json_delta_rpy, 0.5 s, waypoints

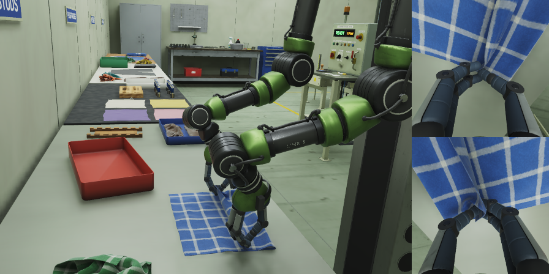R 372 -135 848, 0 3 -100, 98 -20 0, 0, tips 0 -6 145, 12 3 147, -12 3 148. L 370 145 848, 2 -7 -100, -98 -21 0, 0, tips 0 4 142, 12 -7 145, -12 -1 143. Base. Camera 631 849 1316, -21 -94 -29, -98 20 4

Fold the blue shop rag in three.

{"right": {"position": {"x": -8.1, "y": -1.6, "z": 1.6}, "rotation": {"roll": -0.3, "pitch": -1.7, "yaw": 1.3}, "thumb": {"thumb_x": 0.0, "thumb_y": 22.4, "thumb_z": -12.9}, "index": {"index_x": 0.0, "index_y": -17.5, "index_z": -9.7}, "middle": {"middle_x": 0.0, "middle_y": -20.5, "middle_z": -10.7}}, "left": {"position": {"x": -7.8, "y": 1.2, "z": 1.7}, "rotation": {"roll": 0.2, "pitch": -1.2, "yaw": -1.3}, "thumb": {"thumb_x": 0.0, "thumb_y": -13.1, "thumb_z": -7.0}, "index": {"index_x": 0.0, "index_y": 14.2, "index_z": -6.4}, "middle": {"middle_x": 0.0, "middle_y": 8.9, "middle_z": -4.6}}, "base": {"forward": 0.2, "left": -0.1, "turn_left": 0.0}}
